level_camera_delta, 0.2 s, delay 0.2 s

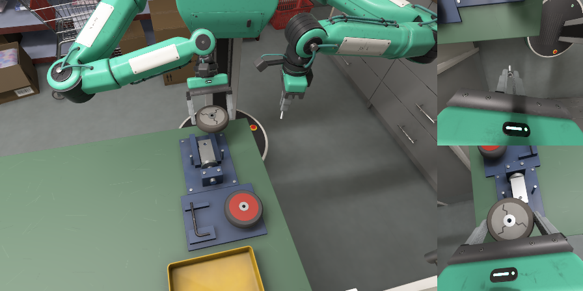R -17 574 531, 12 82 -56, -98 0 -21, 101. L 188 517 529, 0 100 1, 4 -1 100, 12. Base. Camera 673, 0 80 60, 100 -1 0

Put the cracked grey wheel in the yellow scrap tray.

R517487410500500500490 L500499500500500500488 B500500500
